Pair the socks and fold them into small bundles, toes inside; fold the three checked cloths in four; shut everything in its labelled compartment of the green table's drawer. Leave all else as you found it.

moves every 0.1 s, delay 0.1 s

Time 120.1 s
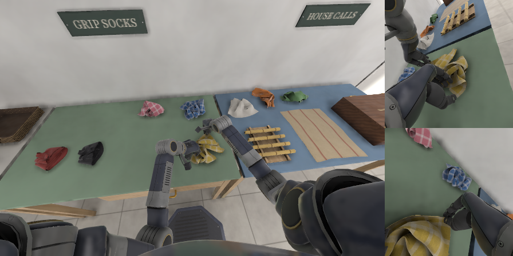C552 R521663369499600500473500596000t513539624i521551626m506550626r487547622l472549609e572624279 L500664329502600502420503439029t514476624i522431626m504432625r487432621l472429610e470630241

L499501501501499499500
L499500501501499499500t501499500i499501499
hold
hold
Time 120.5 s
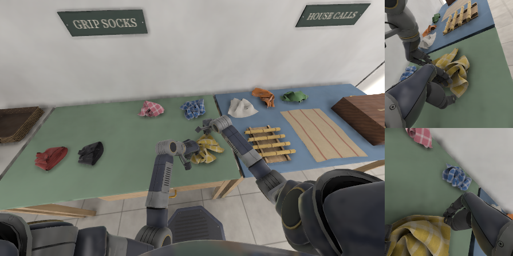C552 R521663369499600500473500596000t513539624i521551626m506550626r487547622l472549609e572624279 L500665330504600503422505438029t515475624i521432625m504431625r487431621l473429610e469630240

hold
L500501499
L501503500
L502504500
L502504501
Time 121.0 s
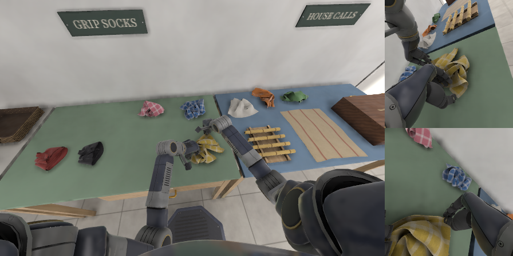C552 R521663369499600500473500596000t513539624i521551626m506550626r487547622l472549609e572624279 L500666331504600503422505438028t515475624i521432625m504431625r487431621l473429610e469630240

L502505501
L502506501
L501506501
L501506501
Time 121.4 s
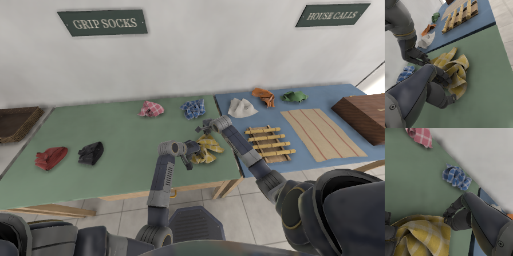C552 R521663369499600500473500596000t513539624i521551626m506550626r487547622l472549609e572624279 L501668331504600503422505438028t515475624i521432625m504431625r487431621l473429610e470630241

L501505500
L500504499
Li501498501
L499503499i501497501
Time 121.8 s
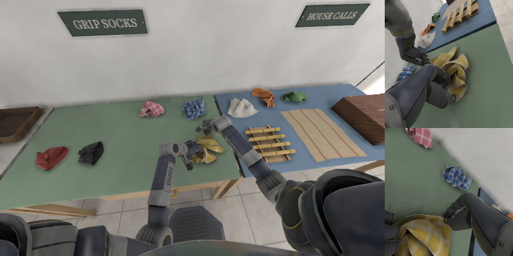C552 R521663369499600500473500596000t513539624i521551626m506550626r487547622l472549609e572624280 L502670332504600503422505438027t515475624i521434625m504431625r487431621l473429610e470630241

hold
Li500496501
Lt500501500i500494501m500499500r500498500l500499500
Lt500511500i500484501m500490500r500490500l500490500
L499503498t500522500i500472500m500482500r500484500l500482500
Lt500527499i500468499m500482500r500486501l500482499
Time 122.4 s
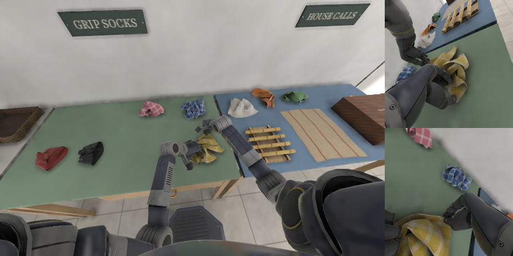C552 R521663369499600500473500596000t513539624i521551626m506550626r487547622l472549609e572624280 L502670332504600503422506438039t515480624i521427625m504426625r487425621l473423610e470630241

Lt500525498i500475497r500488500
Lt501519498i500498500
Li500509501
Lt501491502i500509502m500503500r500503500l500503501
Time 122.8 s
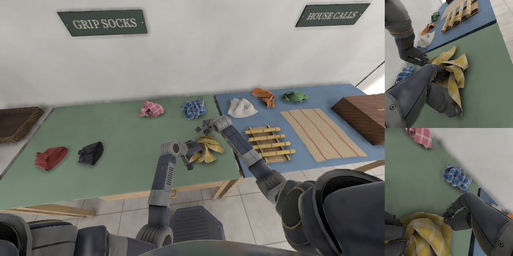C552 R521663369499600500473500596000t513539624i521551626m506550626r487547622l472549609e572624279 L502670332503600503422505438085t515506623i521402624m504411625r487411622l473408608e470630241

L498501498t501476502i500509501m500505499
L498501498t501466500i500511501m500507499l500503501
Lt501471499i500510501m500506500r500502500l500502500
L499502498t501483498i500508500m500507500r500506500l500506500
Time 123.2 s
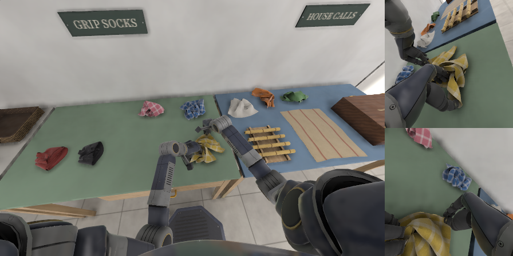C552 R521663369499600500473500596000t513539624i521551626m506550626r487547622l472549609e572624280 L501670332503600503422504438053t515484624i521416626m504417624r487414622l473412609e470630241

Li500507499m500509500r500511500l500511500
L498501498t500499500m500508500r500512500l500511500
Lt500502501i500504499m500507500r500510500l500509500
Lt500503501r500507500l500506500
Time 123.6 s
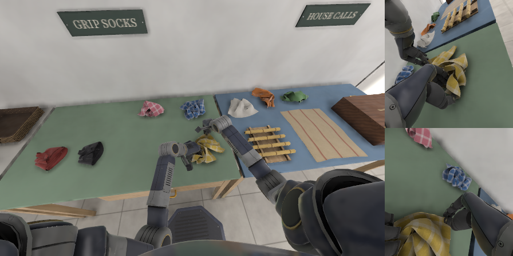C552 R521663369499600500473500596000t513539624i521551626m506550626r487547622l472549609e572624279 L501670331504600503422505438033t516473623i521423625m504427625r487426622l473424609e469630240

L498500498i500502500m500503500r500505500l500505500
hold
L498501498t500503500m500502500r500502500l500503500
Lt500503501
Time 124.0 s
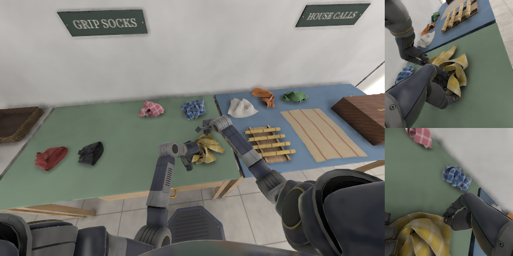C552 R521663369499600500473500596000t513539624i521551626m506550626r487547622l472549609e572624279 L501670331504600503422505438032t516474623i521425625m504431625r487432622l473430609e469630240

L498500498r500501500
Lr500501500
R499499499 Lr500501500l500501500
Li500501500r500501500
Lr500501500
hold
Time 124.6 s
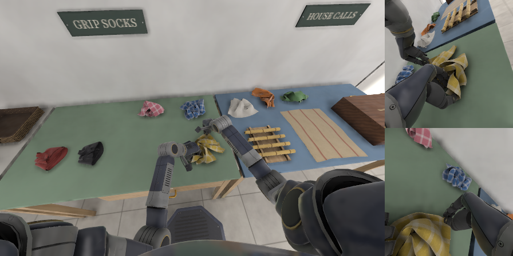C552 R521663369499600500473500596000t513539624i521551626m506550626r487547622l472549609e572624279 L501670331504600503422505438032t515475624i521426625m504432625r487434622l472432609e468630240

L499499499m500501500l500501500
L499495499e505499500
L500491499e506498501
L500489499r500501500e505498502
L499490498m500500501
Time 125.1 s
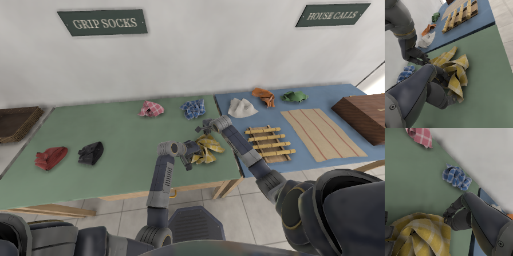C552 R521663368499600500473500596000t513539624i521551626m506550626r487547622l472549609e572624279 L501667331504600503422505438033t515477624i521426625m504433625r487434622l472433609e470630240

L498492497t500505500i500499500m500492501r500490500l500490500
L496494496t500513500i500490500m500485500r500485500l499481500
L492496493t500518500i500484500m500483500r500479500l499478499
L490498492i500487500m500485500r500484500l501486498
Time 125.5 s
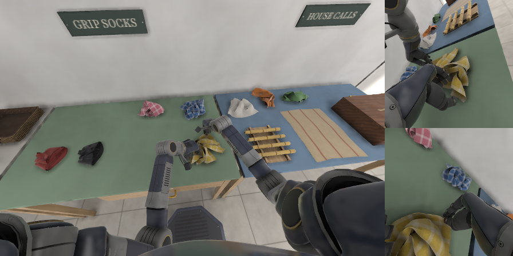C552 R521663368499600500473500596000t513539624i521551626m506550626r487547622l472549609e572624279 L499664330504600503422505438049t515485624i521420625m504422625r487423622l471418610e469630240

L491498493
L494499495
Ll500501500
L499500498l500501501
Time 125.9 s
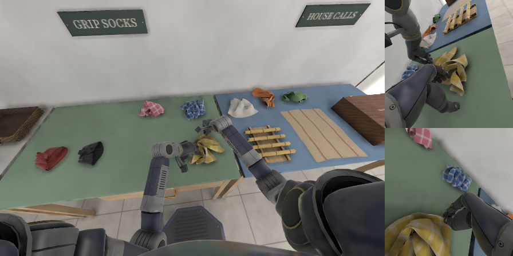C552 R521663369499600500473500596000t513539624i521551626m506550626r487547622l472549609e572624279 L496664328504600503422505438070t515496624i521411625m504410625r487410622l473409608e465631238

hold
Lt500498500i500501500m500501500
R501496499 L499499499t500490500i500510500m500509500r500509500l500512501
R502491499 L498498498t500487500i500512500m500512500r500512500
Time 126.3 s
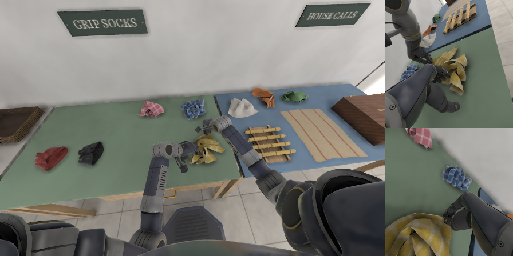C552 R521663368499600500473500596000t513539624i521551626m506550626r487547622l472549609e572624279 L496664327504600503422505438069t515495624i521411625m504411626r487410622l473410609e465631238

R504486499 L496497496t500488500i500512500m500512500r500512500l500510499
R506481498 L494496495t500490500i500511500m500512500r500512500l500508499
R507478498500499499500 L493495496t500492500i500505500m500506500r500505500l500503500
R508477499 L494495496t500498500i500505500m500505500r500505500l500503500
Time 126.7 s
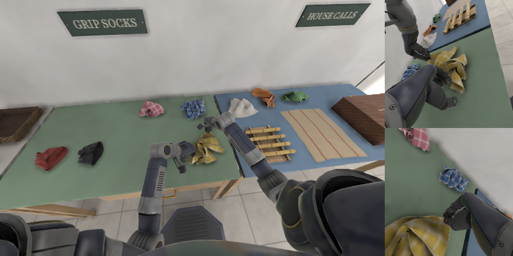C552 R523656368499600500473500596000t513539624i521551626m506550626r487547622l472549609e573623280 L494662326504600503422505438038t515480624i521427625m504427626r487427622l473425609e463632237

R508477499500499500500 L493494495t500497500i500502500
R508476499 L493494495i500503499m500502499r500507500l500507500
R508476498500499500500e510492508 L493495495t500491498i500505499m500503499r500501500l500501500
R508476499500499500500 L493495495t500499500i500500501m501500500
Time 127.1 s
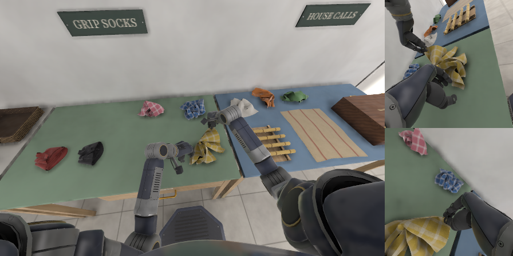C552 R527646368500600500472500596000t513539624i521551626m506550626r487547622l472549609e576621282 L492660325504600503422505438031t515477624i521431625m504430625r487432622l472430609e461632237

R508477499500499500500 L494495495i500498501m500499501
R507477499 L494494495
R507476499500499500500 L493495495
R507476498 L492495495
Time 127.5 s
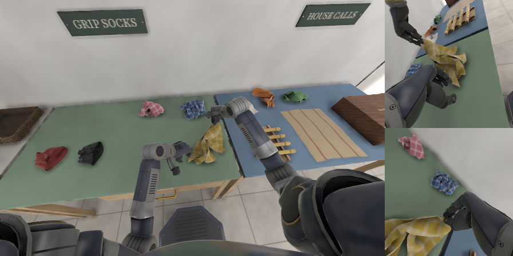C552 R530636368500600500470500596000t513539624i521551626m506550626r487547622l472549609e579618285 L489658323504600503422505438031t515476624i521430626m504430626r487430622l473428609e458633236

R508476498500499500500 L493494495
R508478499 L494495495
R506481499500499500500 L494496496
R504485499 L495497496
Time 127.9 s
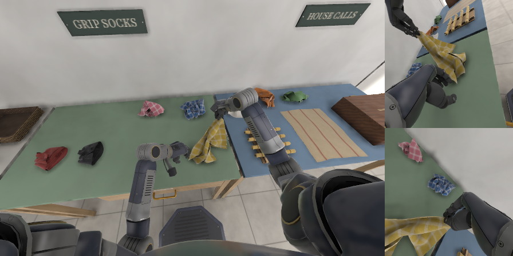C552 R534626368500600500469500595000t513539624i521551626m506550626r487547622l472549609e582615288 L486656322504600503422505438031t515476624i521430626m504430626r487430622l473428609e455633235

R503490499 L497498497
hold
hold
hold
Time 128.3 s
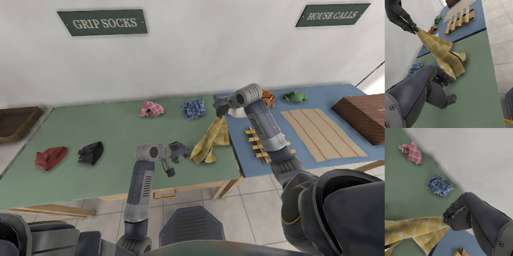C552 R535623368500600500468500595000t513539624i521551626m506550626r487547622l472549609e583613290 L485655321504600503422505438031t515476624i521430626m504430626r487430622l473428609e454633235

hold
hold
R499500499
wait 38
L502500498502503500500t500499500i500502500m500501500r500502500l500502500
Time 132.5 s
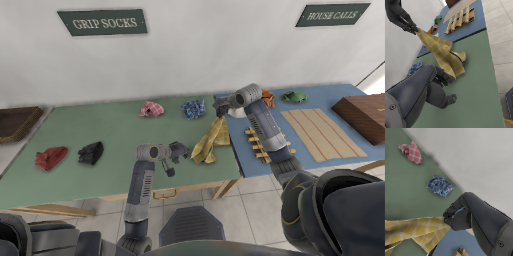C552 R535623368500600500468500595000t513539624i521551626m506550626r487547622l472549609e583613290 L485655321504600503422505438031t515476624i521430626m504430626r487430622l473428609e454633235

L505500497504506501500t500494499i500504499m500503499
L507501496505509503500t500498500i500503500l500502500
L508501496506511503500t500495499i500503499
L509502497507512503500t500501500i500499500
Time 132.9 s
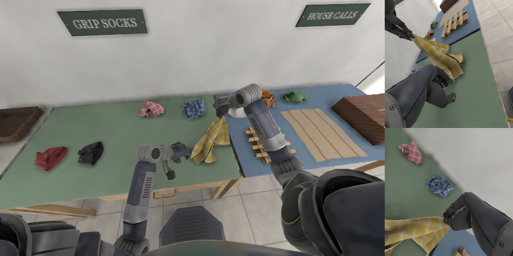C552 R535623368500600500468500595000t513539624i521551626m506550626r487547622l472549609e583613290 L488656320501600509416506447025t515473624i521433625m504432625r487432622l472430609e452634234

L509503497507512504500i500499500
L508504497507512504500
L507504497507513503500
L507505497507513503500
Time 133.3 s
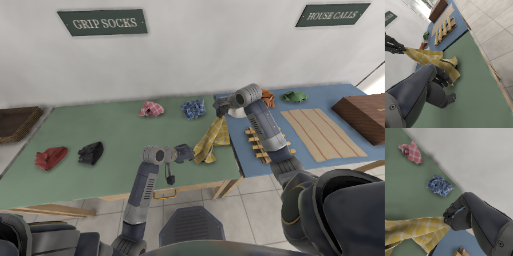C552 R535623368500600500468500595000t513539624i521551626m506550626r487547622l472549609e583613290 L491657320498598519407506464026t515473624i521433625m504433625r487432622l472430609e450634234

L506505497507512504500
L506505497507512504500
L505506498507513503500
L505506498507513503500
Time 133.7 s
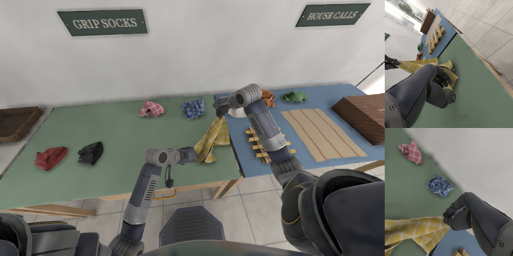C552 R535623368500600500468500595000t513539624i521551626m506550626r487547622l472549609e583613290 L494659320498595530401503483026t515473624i521432625m504433625r487432622l472430609e448634234

L504506499507512504500
L503507501504507502500
L503509503501502500500
L503510507
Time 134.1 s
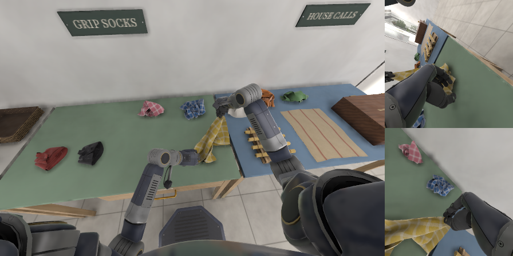C552 R535623368500600500468500595000t513539624i521551626m506550626r487547622l472549609e583613290 L496663320499593537400500497026t515473624i521432625m504433625r487432622l472430609e448634234

L502509509
L501506509
L500504509
L500502509
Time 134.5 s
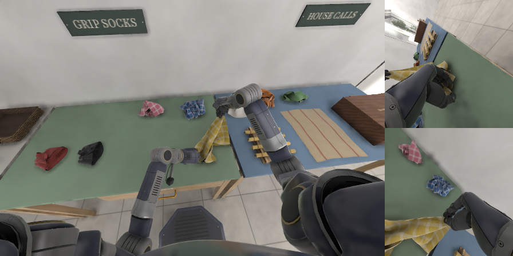C552 R535623368500600500468500595000t513539624i521551626m506550626r487547622l472549609e583613290 L497666324499593537400500497026t515473624i521432625m504433625r487432622l472430609e453634235

L499501509
L499500507
L499500505
hold
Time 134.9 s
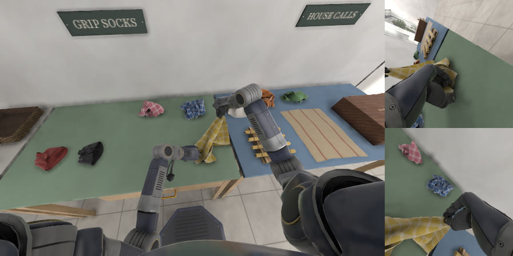C552 R535623368500600500468500595000t513539624i521551626m506550626r487547622l472549609e583613290 L497667328499593537400500497026t515473624i521432625m504433625r487432622l472430609e460633238

L500499500
hold
hold
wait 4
R498494498 L497496497499500499500t500508500i500493500m500493500r500493500l500493500
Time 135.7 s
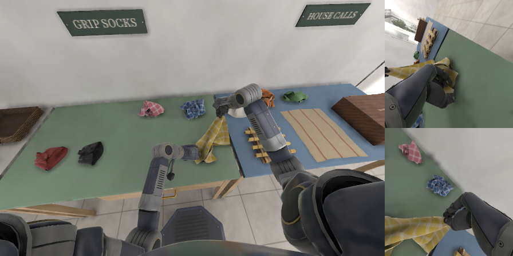C552 R535623368500600500468500595000t513539624i521551626m506550626r487547622l472549609e583613290 L497667329499593537400500497026t515473624i521432625m504433625r487432622l472430609e461632239

R497488498502500500500 L496493494497499498500m500492500l500492500
R496481498504500501500e504493505 L494490492496497496500i500494500l500494500
R495477498504500502500 L493488491494496495500
R495475498505500502500 L492487493494496495500
